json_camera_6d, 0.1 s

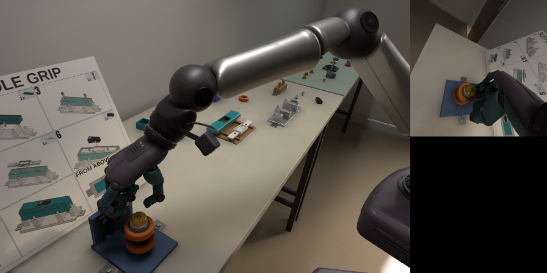R -123 131 522, -6 85 52, -87 21 -45, 18, tips 17 23 106, 17 71 108, 6 43 74, -10 40 65, -22 40 58. Base. Camera 1263, 7 -85 -52
{"arm": {"position": [-0.123, 0.131, 0.522], "rotation": [0.495, 0.477, -0.726, -0.867, 0.212, -0.451], "gripper": 0.018, "thumb": [0.017, 0.023, 0.106], "index": [0.017, 0.071, 0.108], "middle": [0.006, 0.043, 0.074], "ring": [-0.010, 0.040, 0.065], "little": [-0.022, 0.040, 0.058]}, "base": [0.000, 0.000, 0.000]}

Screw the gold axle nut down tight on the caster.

{"arm": {"position": [-0.120, 0.137, 0.511], "rotation": [0.673, 0.419, -0.609, -0.737, 0.313, -0.599], "gripper": 0.018, "thumb": [0.017, 0.023, 0.106], "index": [0.017, 0.070, 0.108], "middle": [0.006, 0.043, 0.074], "ring": [-0.010, 0.040, 0.065], "little": [-0.022, 0.040, 0.058]}, "base": [0.000, 0.000, 0.000]}
